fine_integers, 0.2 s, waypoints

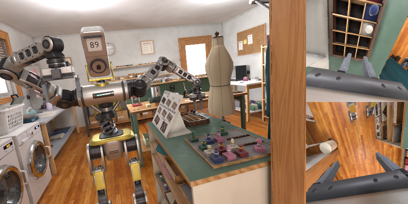R 378 -142 385, 0 0 -100, 0 100 0, 110. L -70 672 117, 1 0 -100, 5 100 0, 34. Base. Camera 1170 57 447, -96 21 -17, 23 97 -12
37754,-14181,38537,-1,31414,-6,11000,-7008,67155,11697,730,31297,30,3396,0,0,0

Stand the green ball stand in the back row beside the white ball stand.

37710,-14192,38563,-2,31420,7,11000,-1872,65682,11617,169,31215,84,3396,71,1,0
